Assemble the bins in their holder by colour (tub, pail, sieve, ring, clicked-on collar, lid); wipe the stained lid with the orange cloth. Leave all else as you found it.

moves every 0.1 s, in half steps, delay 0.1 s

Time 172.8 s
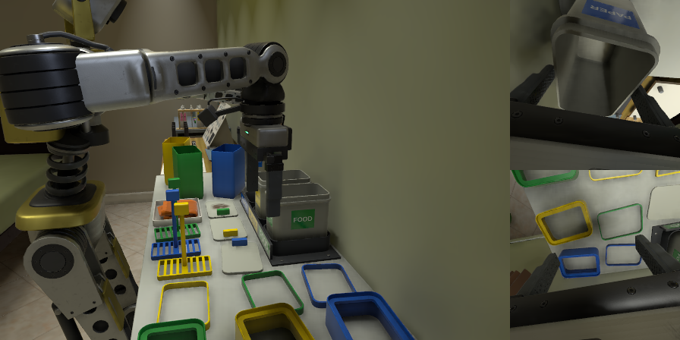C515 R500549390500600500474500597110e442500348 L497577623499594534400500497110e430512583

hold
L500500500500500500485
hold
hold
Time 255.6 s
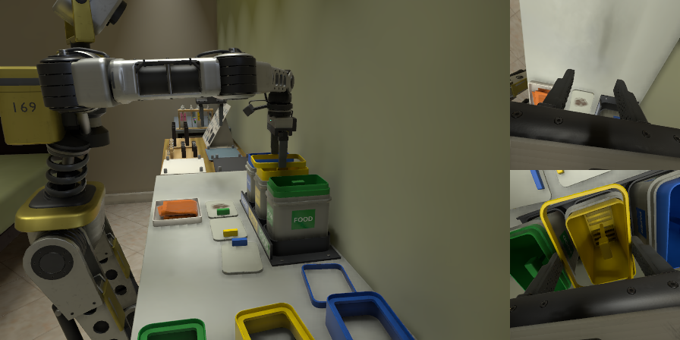C515 R516559499499600500481500598095e487500433 L456549593500600500598500521058e385502599

R513506511
R504504502
hold
hold
R502506498
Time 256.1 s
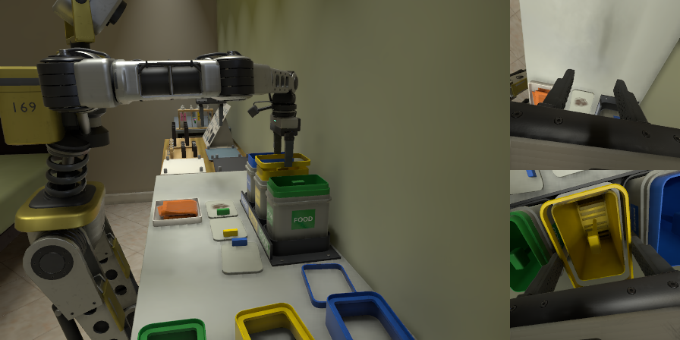C515 R517560501500600500478500598095e486500436 L456549593500600500598500521058e385502599

R502512496
R502518498
R500522500
R500524500
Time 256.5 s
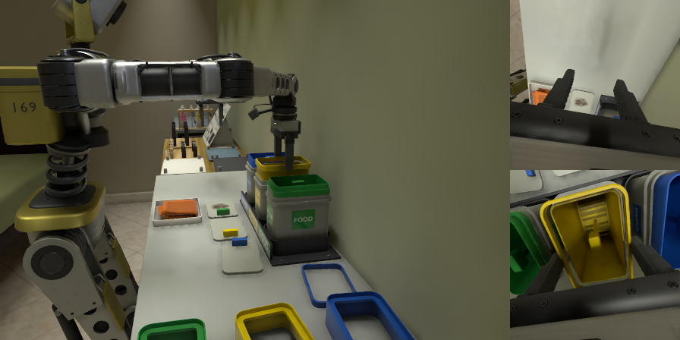C515 R518563500500600500478500598095e486502436 L456549593500600500598500521058e385502599

R500524500
R500522500
R500518500
R500512500
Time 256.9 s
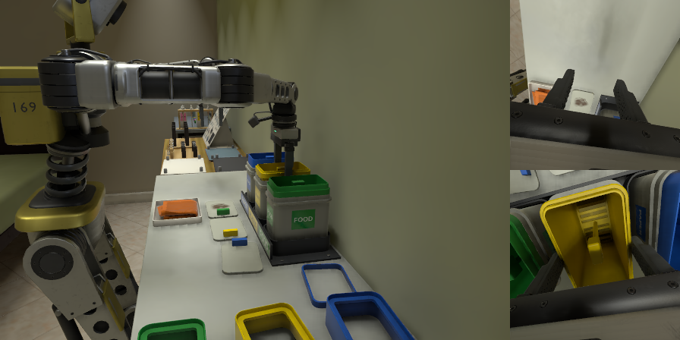C515 R517568500500600500478500598095e486505436 L456549593500600500598500521058e385502599

hold
hold
R500500500500500500515
hold
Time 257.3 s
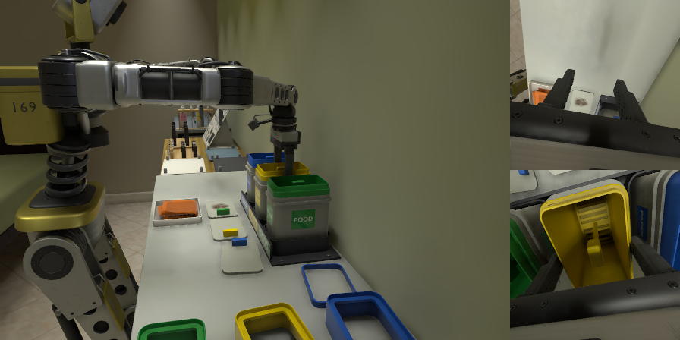C515 R517569500500600500478500598095e486505436 L456549593500600500598500521058e385502599

hold
hold
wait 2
R500484500
R500466500500504500500
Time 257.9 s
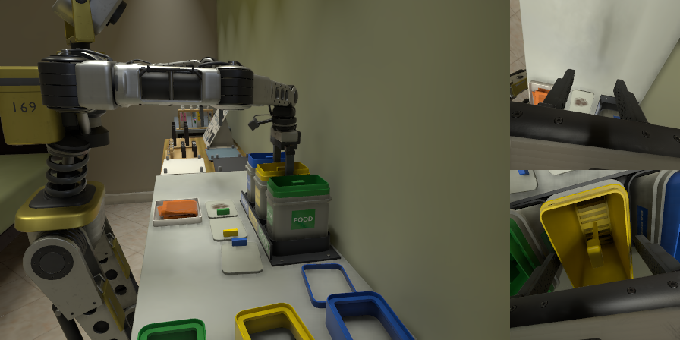C515 R517569500500600500478500598110e486504436 L456549593500600500598500521058e385502599

R502440502500516496500
R504418504501526492500
R505406509501534492500
R507406507501536492500
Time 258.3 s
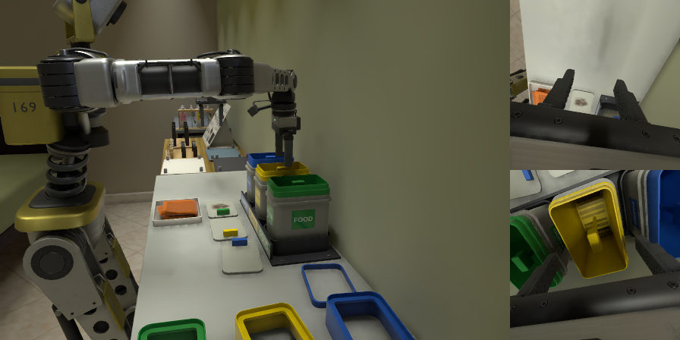C515 R518554501504600500493500600110e486495436 L456549593500600500598500521058e385502599

R514420483499536492500
R521442450499538492500
R526478422499538492500
R526508408497536492500
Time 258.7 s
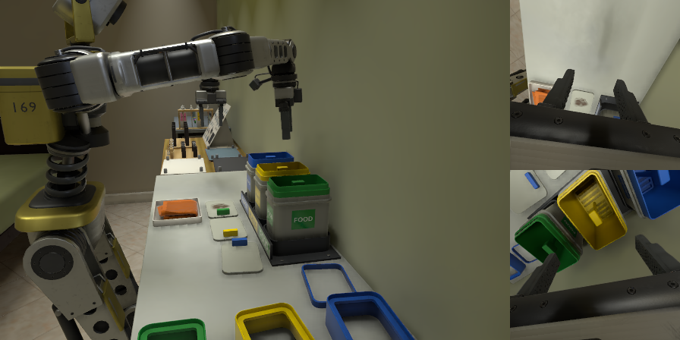C515 R522538494510599498522500598110e486488428 L456549593500600500598500521058e385502599

R524524404497536492500e506496420
R522528404497536492500
R520532406497536492500
R520536406495536493500
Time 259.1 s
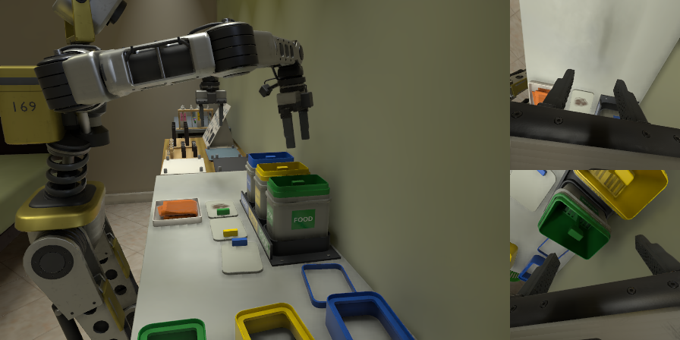C515 R526543476515599493545500590110e487488414 L456549593500600500598500521058e385502599

R520538406495536493500
R520540408495536493500
R518542409493538493500
R518544409493538493500
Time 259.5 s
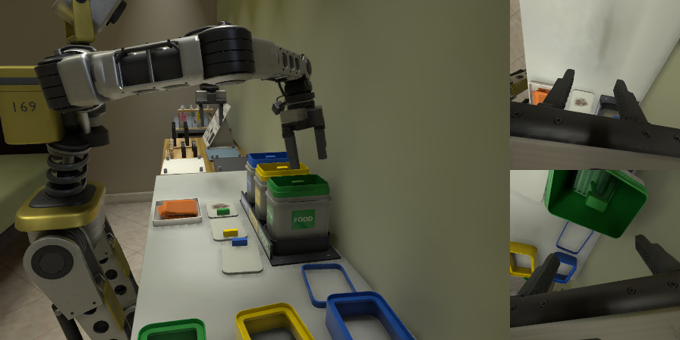C515 R530551455517597485568499574110e486491401 L456549593500600500598500521058e385502599

R517548411492536495500
R517552413492536495500
R517556417492536495500
R514562421490536497500
